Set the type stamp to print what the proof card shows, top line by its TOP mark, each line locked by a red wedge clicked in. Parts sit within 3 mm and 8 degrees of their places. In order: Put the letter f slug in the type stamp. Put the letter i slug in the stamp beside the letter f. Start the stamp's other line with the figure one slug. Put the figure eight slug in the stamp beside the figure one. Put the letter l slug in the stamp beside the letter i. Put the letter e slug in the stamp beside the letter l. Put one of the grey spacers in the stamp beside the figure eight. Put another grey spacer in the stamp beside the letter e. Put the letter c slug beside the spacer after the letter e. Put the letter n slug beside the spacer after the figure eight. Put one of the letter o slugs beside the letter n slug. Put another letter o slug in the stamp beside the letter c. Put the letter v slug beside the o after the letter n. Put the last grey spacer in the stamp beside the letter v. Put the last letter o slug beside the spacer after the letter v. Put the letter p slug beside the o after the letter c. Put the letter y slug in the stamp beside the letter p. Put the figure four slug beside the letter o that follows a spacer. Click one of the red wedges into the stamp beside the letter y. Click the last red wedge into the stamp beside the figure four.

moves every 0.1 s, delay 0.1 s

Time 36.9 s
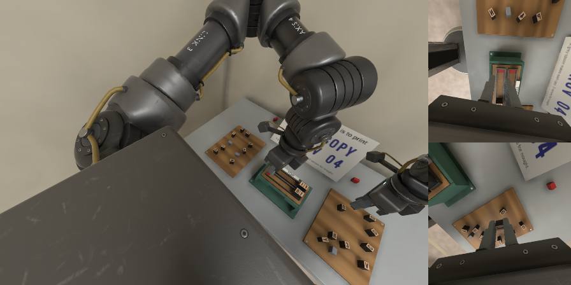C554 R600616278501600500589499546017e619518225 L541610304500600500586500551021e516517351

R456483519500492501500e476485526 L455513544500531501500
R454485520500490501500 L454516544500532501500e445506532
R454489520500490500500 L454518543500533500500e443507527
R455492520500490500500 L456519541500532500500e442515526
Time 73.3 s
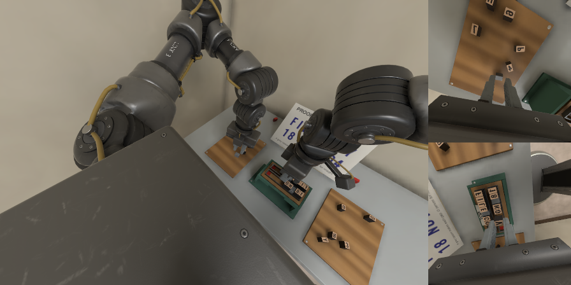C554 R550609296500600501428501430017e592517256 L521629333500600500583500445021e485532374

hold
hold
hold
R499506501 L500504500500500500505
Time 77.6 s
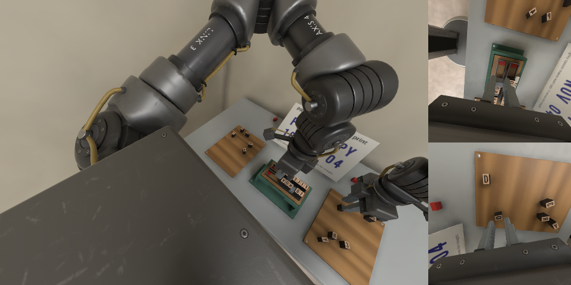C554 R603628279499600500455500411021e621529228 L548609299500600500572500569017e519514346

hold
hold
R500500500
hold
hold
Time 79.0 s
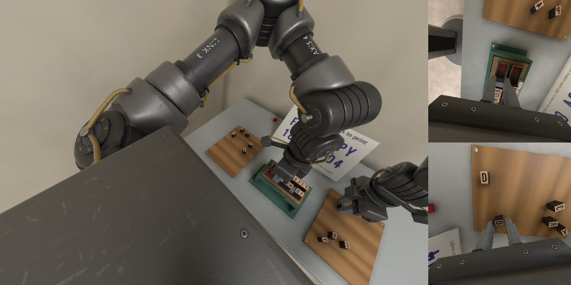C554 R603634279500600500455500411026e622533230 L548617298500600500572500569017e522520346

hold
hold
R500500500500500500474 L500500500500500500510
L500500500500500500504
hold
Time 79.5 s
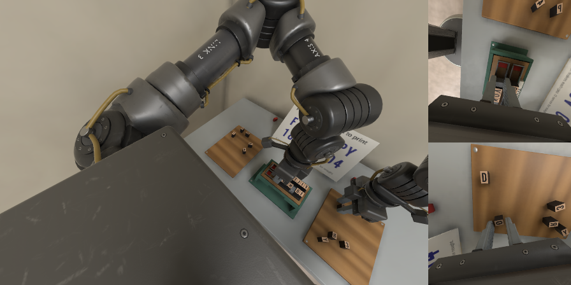C554 R603634279500600500455500411026e622533230 L548618298500600500572500569017e523520346

hold
hold
hold
L500499500
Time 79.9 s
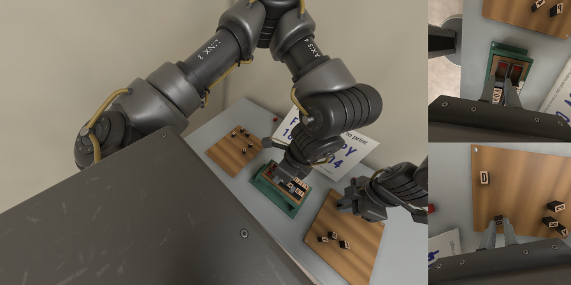C554 R603634279500600500455500411017e622533230 L548618298500600500572500569021e523520346

R500497499 L499497500
R499492500 L499493500
R496481501 L499484500
R489470504 L499477503
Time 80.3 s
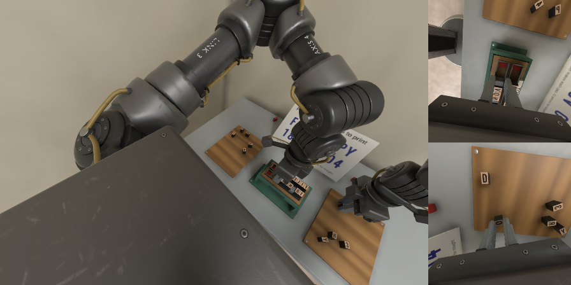C554 R603633279500600500455500411017e621532229 L548616298500600500572500569021e522520346

R475461509500502500500 L494481519500505500500
R461458515500504500500e480469516 L488491536500512500500
R450461519500506500500 L485504547499520500500
R445466521499508500500 L485513549499527500500e466508531
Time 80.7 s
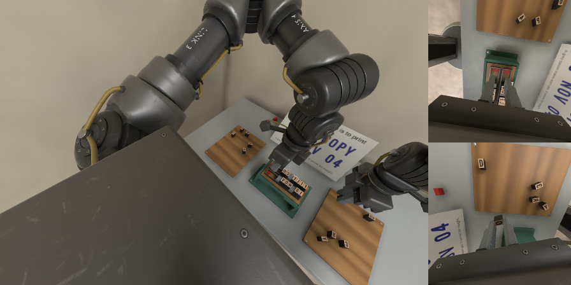C554 R594619283500600501453501412017e617523233 L546610305500600500577500564021e514515352

R442471521499509500500 L485520548500532500500
R443476521500510500500 L487521545501534499500
R441482522500511501500 L487523544501535500500
R442489522500511501500e462494533 L487524542501535500500
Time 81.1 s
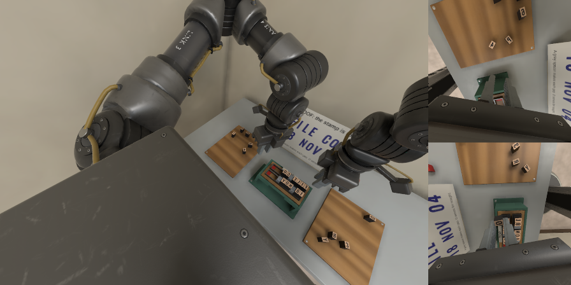C554 R569606292501600500441501420017e605515244 L540617326500600500598500522021e501520363

R450498519500510501500 L489522536500533500500
R459505515500508500500 L491519529500530500500
R472509510500506500500 L495513520501523500500
R483510506501504500500 L497509512501515499500
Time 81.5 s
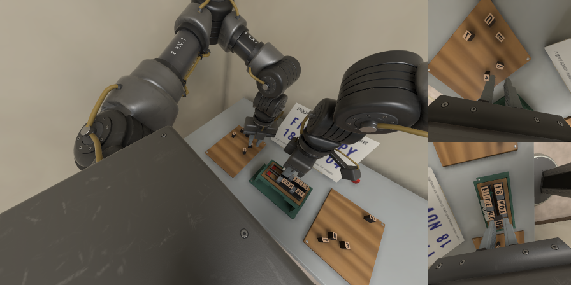C554 R552605298500600500431500427017e591514256 L536625338500600499599500483021e493527370

R491508503501503501500 L498505506500509499500
R496505501 L499503504e498499500
R498502501 L500502502500502500500e501498499
L500501501
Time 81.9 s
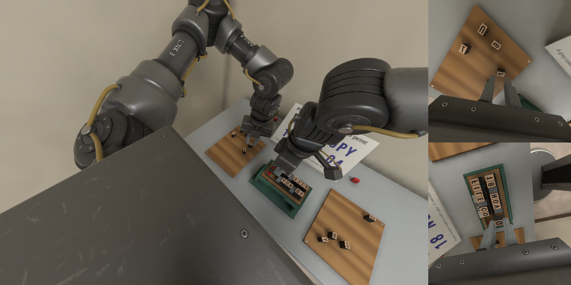C554 R546609300500600500428500430017e588517260 L535628343500600500595500468021e490529372

R500501499
hold
hold
hold
R499506501 L501503500501499500505
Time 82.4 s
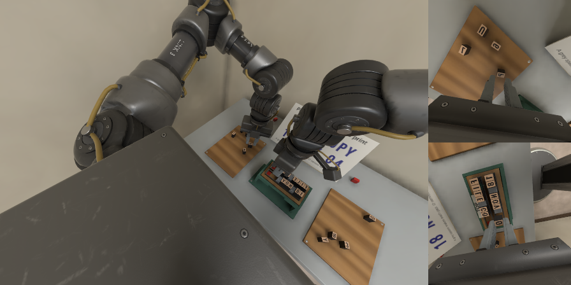C554 R546609300500600500428500430017e588518260 L535629343500600500594500467021e490529372

R498512501499501499500 L501508500
R498515501 L501511500
R500514501 L500512500
R500512500 L500510500
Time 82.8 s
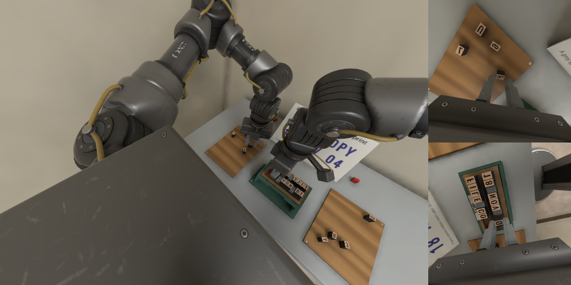C554 R546614301501600499428500431017e587520262 L535632343500600500595500468026e491531371

R500510499 L500508499
R501506498
R502504498 L500502500
hold
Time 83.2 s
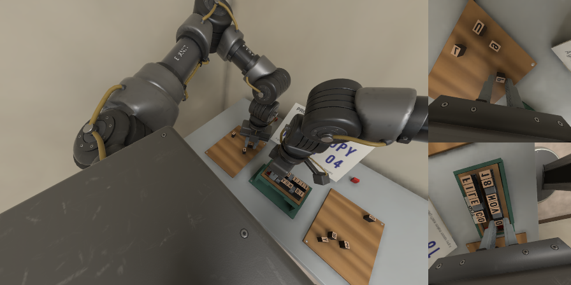C554 R546617300500600499428500431017e587523263 L535634343500600500595500468026e492533372

hold
hold
R500501500500500500510 L500500500500500501474
R500501500500500500504
hold
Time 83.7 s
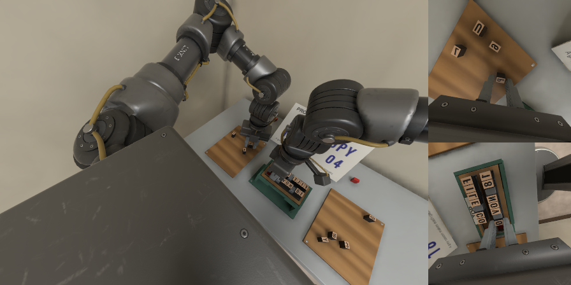C554 R546617300500600499428500431017e588523263 L535635343500600500595500468026e492533372

hold
R500500500
hold
R500498499 L500499500
R500496499 L500497500
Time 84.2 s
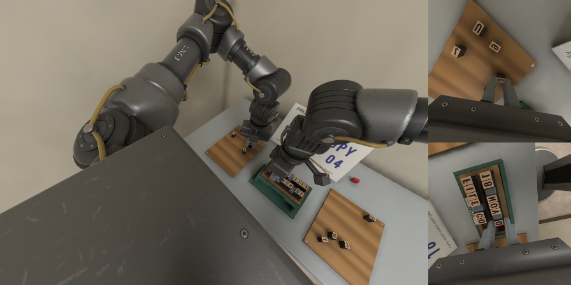C554 R546617300500600499428500431021e588524263 L535635343499600500595501468017e493533372

R500490500 L500492500
R500483500 L500485499
R504477493500501500500 L501477497
R512476482500504500500e514480481 L502470495
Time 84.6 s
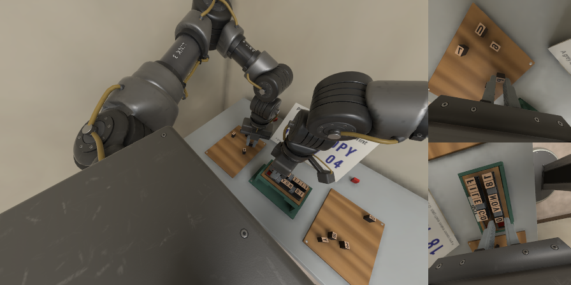C554 R546613300500600500428500431021e588521262 L535630343500600500595500468017e492531371

R520482472500508500500e524484475 L505468489500504500500
R525491466500513500500e531492472 L509470482500512500500
R527501464500516500500e533500472 L511474476500524500500
R527507464500518500500e532505473 L512477473500536501500e517478483
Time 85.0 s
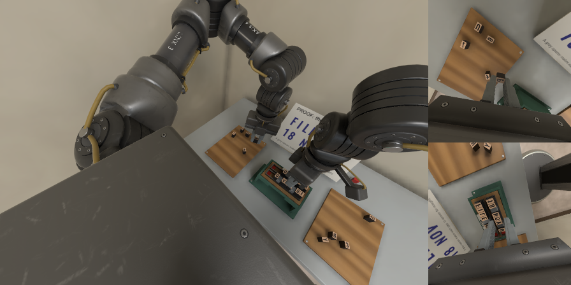C554 R554607289501600500419500441021e596515253 L538618338500600501591500458017e492523369

R526510465500518500500e530508473 L513479471500545501500e520478482
R526513465499519500500e529510473 L513481470499550500500e520480480
R525516465499519500500e528512474 L513484469499553500500
R524519467500519500500e526514474 L514486469499553500500
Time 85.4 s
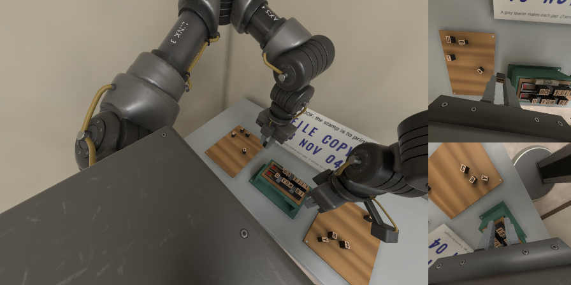C554 R565611275500600500407500464021e608518242 L543610326500600500549500413017e499514362

R523522469500518500500 L515489468500554500500
R522524470500518500500 L515493468500554500500
R518524475500518500500 L513497470500551500500
R514523480500517500500 L511501475499548500500
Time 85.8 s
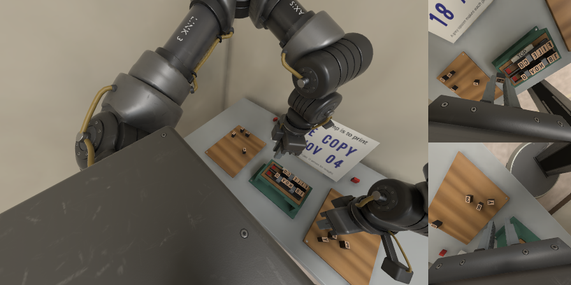C554 R574620263500600500401500489021e618525232 L548606313500600501477501403017e508509353

R510519487499514500500 L508505482499539500500e515499486
R506514492500510500500 L505506489499529500500
R503509496500506500500 L503505494500518500500
R501506497500503500500 L501504496500510500500
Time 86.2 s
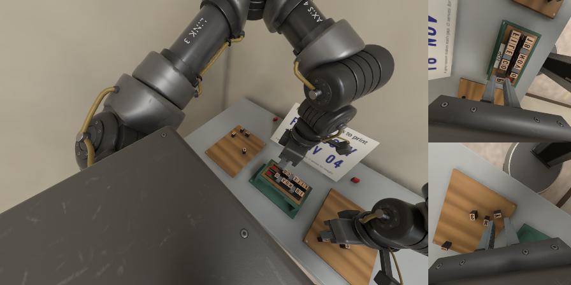C554 R577627257500600500400500507021e623532227 L551608307500600500433500426017e514508347

R501503499 L500502498500504500500
hold
hold
L500501500
hold
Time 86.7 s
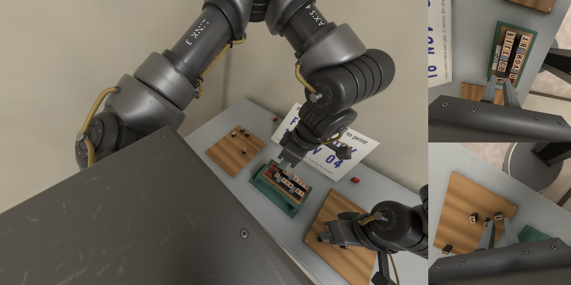C554 R578628257500600500400500508021e623533227 L552609306500600500429500430017e515509346

L500500500
hold
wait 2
R500504500 L499506500
R501508500 L498512501500501499500
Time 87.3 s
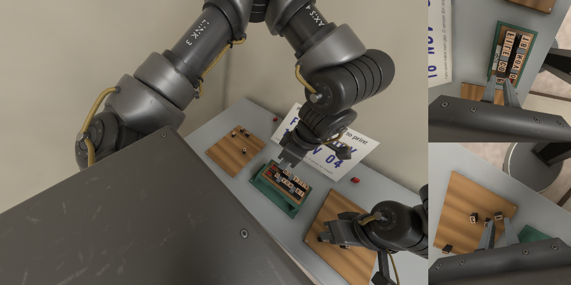C554 R578628257500600500400500508021e623533227 L552609306500600500429500430017e515509346

R501512500 L498515501
R501512500 L499513501
R500511499 L500511500
R499508499 L500510499
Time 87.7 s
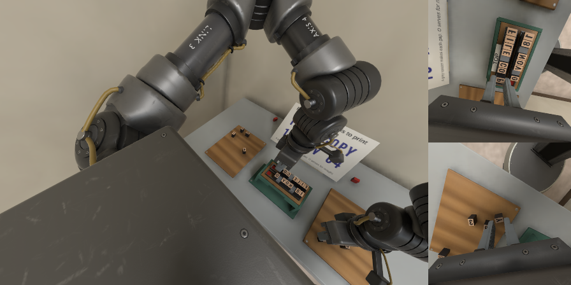C554 R578631257500600500400500508021e624537227 L551613306500600500428500431017e517513347

R499505500 L501506499
L501503498
R500500500 L501501499
hold
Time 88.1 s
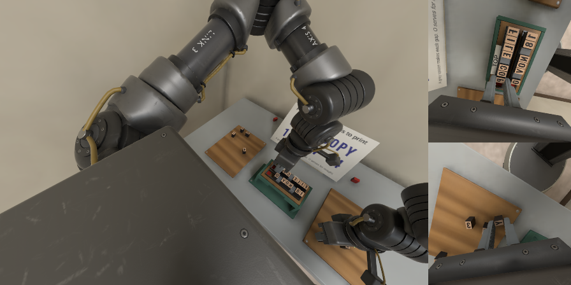C554 R578634257500600500400500508021e624539228 L551617306501600500428500431017e518515347

hold
hold
R500500500500500500479 L500500500500500500510
L500500499500500500504
hold
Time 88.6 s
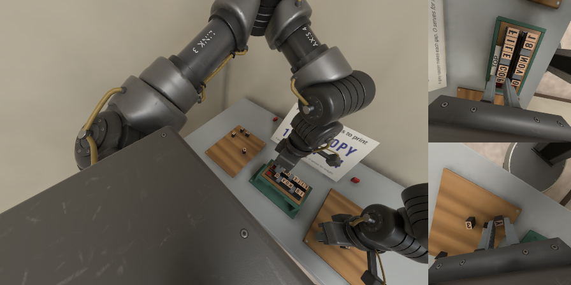C554 R578634257500600500400500508021e624539228 L551617306501600500428500431017e518515347

hold
hold
hold
R500498500 L500498500
R500495500 L500496501
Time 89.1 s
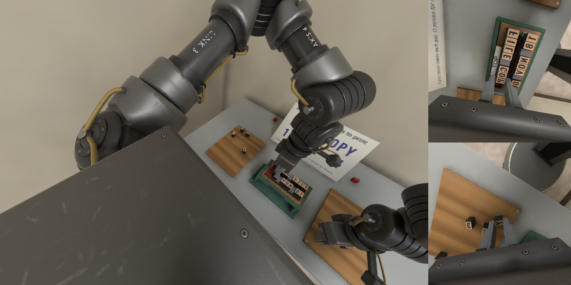C554 R578634257500600500400500508017e624539228 L552617306501600500428500431021e519515347

R500486500 L499490502
R499474500 L497483503
R495462508500498500500e491463500 L490484511500498500500
R488454520500494500500 L479494524500494500500
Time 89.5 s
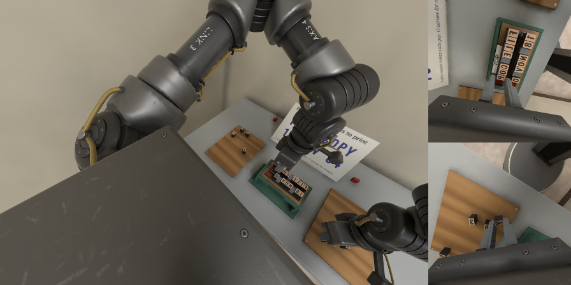C554 R578629257500600500400500508017e623535226 L551613306501600500428500431021e516513347

R480454535500488500500 L470505535500489500500e468502528
R473462547499482500500 L468511540500483500500e465507529
R469473554499477500500 L469514539500479500500e465510528
R468481556500474500500 L469516537500477500500
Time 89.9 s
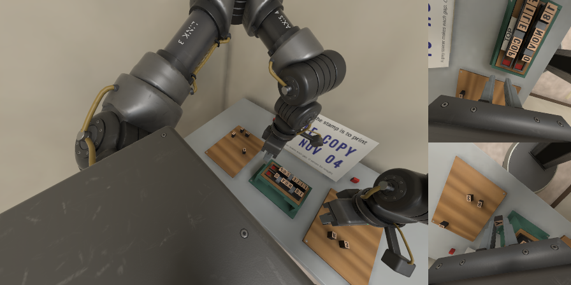C554 R571612269500600500400500493017e615519233 L541613318501600500439501421021e505513357

R469487557501473500500 L470517535500476500500
R468493557501473500500 L471517534500476501500
R471498552501474500500e457497536 L474517531500477501500
R475503544501476500500 L478516527501478500500
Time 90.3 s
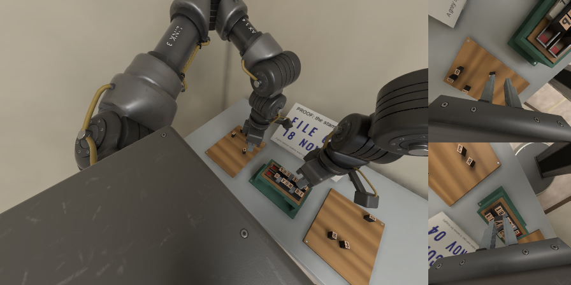C554 R559606292500600499409500458017e599516250 L530620332500600500467500406021e490519368

R482505533501481500500 L483513519501482500500
R488506523501485500500 L489509512500487500500
R493506514501491500500 L494506508500492500500e490510506
R497505507501495500500 L497504504500496500500e494510505
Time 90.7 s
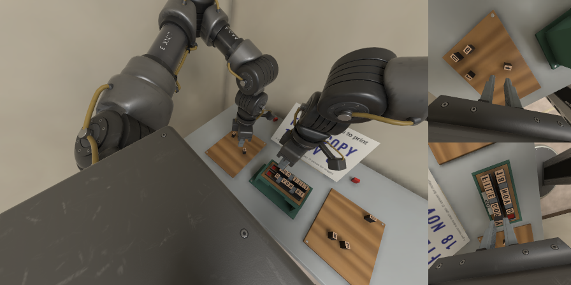C554 R551607305500600499423500436017e586516260 L523625340500600500491500400021e481524373

R498503503 L498502502500498500500e496508503
R500501501 Le498503501
L500500500
hold
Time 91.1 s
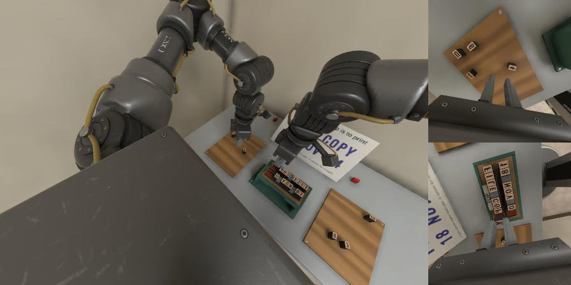C554 R549609308500600500428500431017e584517262 L521627342500600500496500400021e479527375

R500500500
hold
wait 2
R499506499
R498512499499499500500
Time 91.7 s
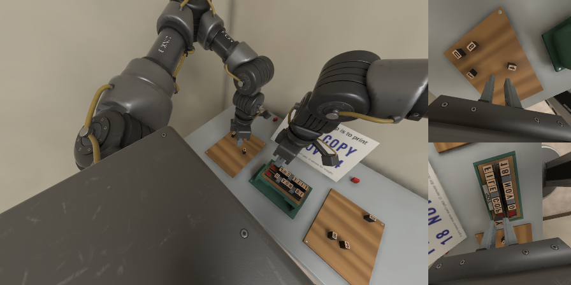C554 R549609309500600500428500431017e584517262 L521627343500600500496500400021e479527375

R498516499
R499514499
R500512499
R501509499
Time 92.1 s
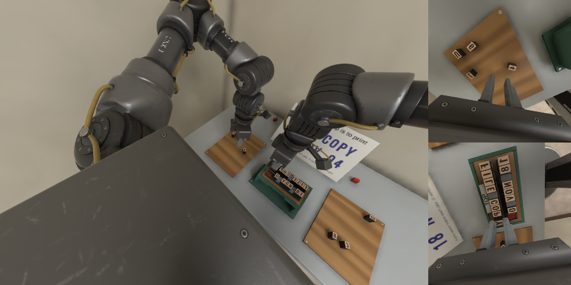C554 R549615308500600499428500430017e584521264 L521627342500600500496500400021e479527375

R501506499
R502503498
hold
hold
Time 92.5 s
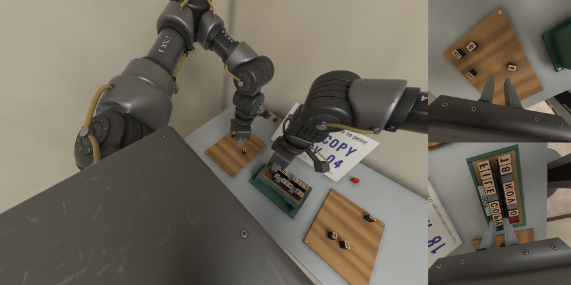C554 R549617308500600499428500430017e585523264 L521627342500600500496500400021e479527375

R500500499
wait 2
R500500500500500500510
R500500500500500500504
hold
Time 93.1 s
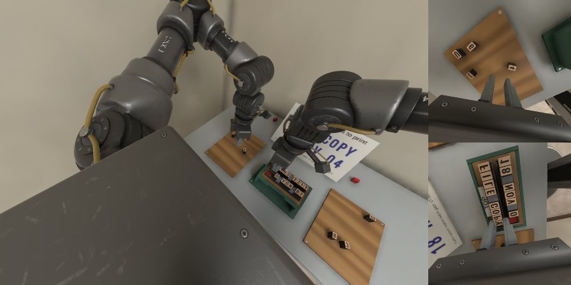C554 R549617308500600499428500430019e585523264 L521627343500600500496500400021e479527375

hold
hold
R500497500
R501493500
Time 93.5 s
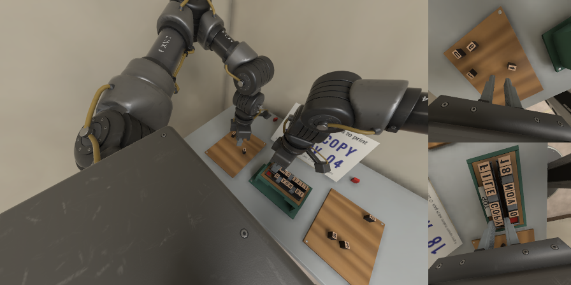C554 R549617308500600499428500430021e585523264 L521627343500600500496500400021e479527375

R505483499 L500498499
R513477498 L501497499
R533480496500494499500e514480482 L502497497
R553489494499487499500 L504498496
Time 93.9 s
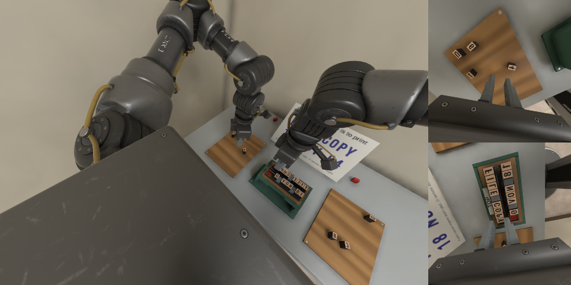C554 R551613307500600499428500430021e586519262 L521626342500600500496500400021e479527374

R565498492499479498500 L505499495
R567503493498472498500 L505500495
R566506493498467497500 L504501496
R566507493499464496500 L503501496
